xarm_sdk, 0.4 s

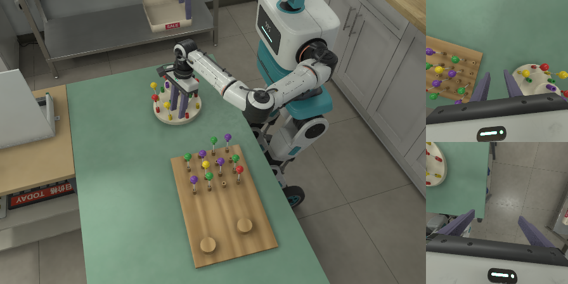R 370 -420 231, 0 0 -100, 0 -100 0, 128. L 540 137 167, 20 7 -98, 39 -92 2, 40. Base. Camera 676 1048 1148, -18 -59 -79, -96 29 0
right.set_servo_cartesian([370.2, -419.9, 231.4, -179.9, 0.0, 0.0])
right.set_gripper_position(850)
left.set_servo_cartesian([540.5, 136.7, 167.5, 178.9, -12.2, 23.4])
left.set_gripper_position(265)
base.move(0.0, 0.0, 0.0)

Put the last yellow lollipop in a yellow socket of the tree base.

right.set_servo_cartesian([370.1, -420.2, 231.8, -180.0, 0.0, 0.0])
left.set_servo_cartesian([519.6, 235.3, 166.8, 179.8, -13.5, 32.1])
